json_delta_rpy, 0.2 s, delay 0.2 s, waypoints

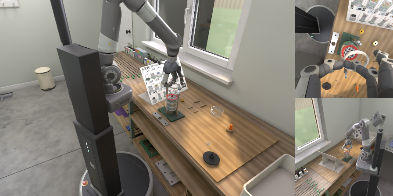R 374 -205 246, 0 1 -100, 100 -7 0, 0, tips 0 -13 158, 30 95 176, 0 8 160, -30 94 176. Base. Camera -479 -742 780, 64 55 -53, 65 -76 0

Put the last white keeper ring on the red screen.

{"arm": {"position": {"x": -7.3, "y": -7.0, "z": -17.1}, "rotation": {"roll": -0.3, "pitch": 0.3, "yaw": -0.2}, "thumb": {"thumb_x": 0.0, "thumb_y": 6.0, "thumb_z": -3.0}, "index": {"index_x": 0.0, "index_y": 0.5, "index_z": -0.3}, "middle": {"middle_x": 0.0, "middle_y": -10.0, "middle_z": -6.0}, "ring": {"ring_x": 0.0, "ring_y": 0.7, "ring_z": 0.2}}, "base": {"forward": 0.1, "left": 0.0, "turn_left": 0.0}}
